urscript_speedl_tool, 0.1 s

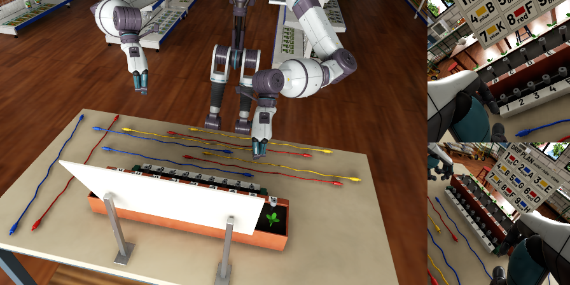R -239 614 975, 1 100 0, 23 0 -97, 12, tips 24 35 133, 26 82 135, 8 54 93. L 178 738 785, 0 100 0, 4 0 100, 9, tips 24 -37 133, 26 -78 135, 8 -54 93. Base. Camera 861, 3 66 75, 100 -4 0

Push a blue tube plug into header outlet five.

speedl(in_tool([0.000, 0.000, 0.000, 0.00, 0.00, 0.00]), a=5) # right
rq_move(228) # right
set_thumb([0.000, 0.000, 0.000]) # right
set_index([0.000, 0.000, 0.000]) # right
set_middle([0.000, 0.000, 0.000]) # right
speedl(in_tool([-0.053, 0.002, 0.188, 0.00, 0.00, 0.00]), a=5) # left
rq_move(236) # left
set_thumb([0.000, 0.000, 0.000]) # left
set_index([0.000, 0.000, 0.000]) # left
set_middle([0.000, 0.000, 0.000]) # left
set_base([0.000, 0.000, 0.00])
